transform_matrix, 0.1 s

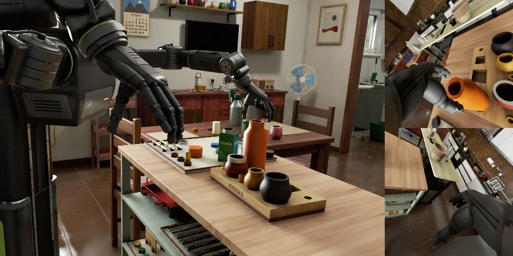R 361 -421 318, 0 0 -100, 98 -18 0, 81, tips 13 -10 103, 18 89 104, 3 90 105, -11 90 102, -24 88 86. L 572 275 223, 0 1 -100, -97 23 0, 72, tips 12 2 105, 20 -83 106, 5 -84 105, -8 -35 50, -18 -34 45. Base. Camera 479 -873 426, -11 97 -21, 99 12 4
right matrix: 0.182 0.983 -0.003 0.361 0.983 -0.182 0.004 -0.421 0.003 -0.004 -1.000 0.318; gripper: 0.081; thumb: 0.013 -0.010 0.103; index: 0.018 0.089 0.104; middle: 0.003 0.090 0.105; ring: -0.011 0.090 0.102; little: -0.024 0.088 0.086
left matrix: -0.228 -0.974 0.003 0.572 -0.974 0.228 0.008 0.275 -0.009 -0.001 -1.000 0.223; gripper: 0.072; thumb: 0.012 0.002 0.105; index: 0.020 -0.083 0.106; middle: 0.005 -0.084 0.105; ring: -0.008 -0.035 0.050; little: -0.018 -0.034 0.045
base: 0.000 0.000 0.000

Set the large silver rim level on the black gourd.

right matrix: 0.182 0.983 -0.002 0.361 0.983 -0.182 0.003 -0.421 0.002 -0.003 -1.000 0.318
left matrix: -0.065 -0.998 0.001 0.564 -0.998 0.065 0.009 0.314 -0.009 0.000 -1.000 0.234; gripper: 0.081; thumb: 0.012 0.011 0.104; index: 0.020 -0.090 0.105; middle: 0.005 -0.090 0.106; ring: -0.008 -0.035 0.053; little: -0.017 -0.032 0.048
